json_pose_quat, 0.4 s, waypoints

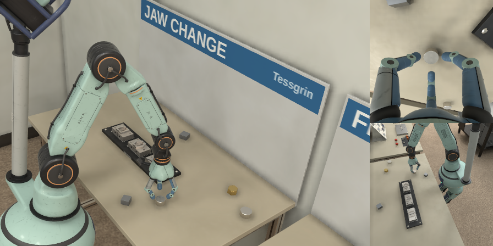R 317 -98 52, 1 0 -100, 100 1 1, 50, tips 0 -33 146, 28 16 147, -28 16 147. Base. Camera -412 -1093 1128, 54 66 -53, 80 -60 7
{"arm": {"position": [0.317, -0.098, 0.052], "rotation": [0.005, 0.702, 0.712, 0.002], "gripper": 0.050, "thumb": [0.000, -0.033, 0.146], "index": [0.028, 0.016, 0.147], "middle": [-0.028, 0.016, 0.147]}, "base": [0.000, 0.000, 0.000]}

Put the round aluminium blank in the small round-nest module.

{"arm": {"position": [0.317, -0.099, 0.029], "rotation": [0.001, 0.702, 0.712, 0.000], "gripper": 0.044, "thumb": [0.000, -0.028, 0.146], "index": [0.023, 0.013, 0.147], "middle": [-0.023, 0.013, 0.147]}}
